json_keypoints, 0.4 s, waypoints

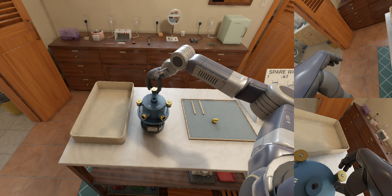R 585 -144 204, -1 0 -100, 85 52 -1, 32, tips 16 23 124, 24 70 126, 7 70 125, -10 41 66, -22 40 59. L 378 441 308, 0 0 -100, -94 -35 -1, 96, tips 15 12 123, 21 -106 124, 4 -106 125, -13 -107 122, -28 -104 102. Base. Head -12 45. Camera 99 -3 639, 70 -15 -70, -21 -98 1
{"right": {"points": [585.5, -143.7, 324.1, 562.7, -157.3, 204.3, 606.9, -130.4, 204.0], "thumb": [16.1, 23.3, 124.2], "index": [24.0, 70.2, 125.6], "middle": [6.6, 69.9, 125.1], "ring": [-10.1, 40.7, 66.4], "little": [-21.5, 39.5, 59.1]}, "left": {"points": [377.0, 440.9, 427.9, 323.2, 421.0, 307.6, 431.9, 461.3, 308.2], "thumb": [15.0, 12.0, 123.1], "index": [21.1, -105.7, 124.2], "middle": [4.0, -106.2, 125.3], "ring": [-12.5, -106.9, 121.5], "little": [-28.1, -104.4, 102.2]}, "base": [0.0, 0.0, 0.000], "head": [-0.207, 0.787]}

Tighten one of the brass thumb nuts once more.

{"right": {"points": [586.7, -146.1, 322.7, 567.8, -163.7, 202.7, 604.4, -127.0, 202.8], "thumb": [14.2, 23.6, 125.0], "index": [24.0, 70.6, 125.6], "middle": [6.6, 70.4, 125.1], "little": [-20.9, 39.6, 58.6]}, "left": {"points": [377.9, 440.5, 427.7, 324.0, 420.8, 307.4, 432.8, 461.1, 308.0]}, "base": [-0.1, 0.0, 0.000]}
